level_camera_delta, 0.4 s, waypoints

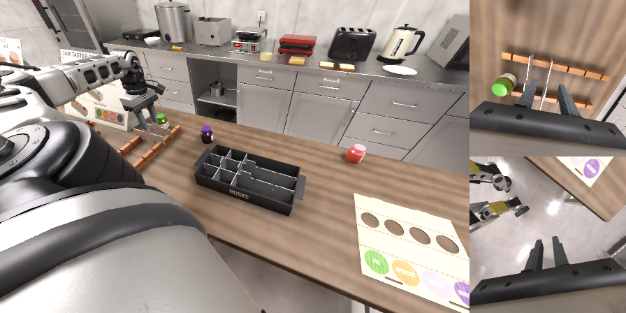R 394 274 -131, 0 100 0, 91 0 42, 19. L -317 366 560, 0 100 -1, -38 0 -93, 40. Base. Head 48 44. Camera 1336, 0 69 72, 100 0 0

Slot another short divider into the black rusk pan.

R500500500 L491516503500499500480 B500500500
